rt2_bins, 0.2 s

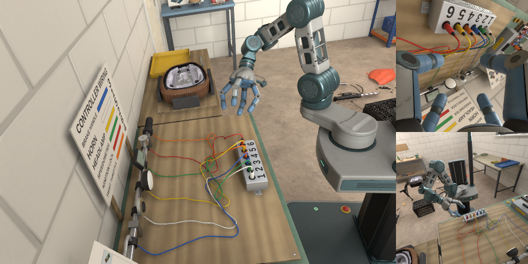R 475 -66 189, 23 76 -61, 17 58 79, 84, tips 0 -51 158, 51 0 157, 0 51 157, -52 0 157. Base. Camera 439 866 790, 17 -78 -60, -98 -12 -12

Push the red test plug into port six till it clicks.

0 128 128 132 126 129 120 121 128 128 128 128 128 128 128 128 128 128 128 128 128 128 128
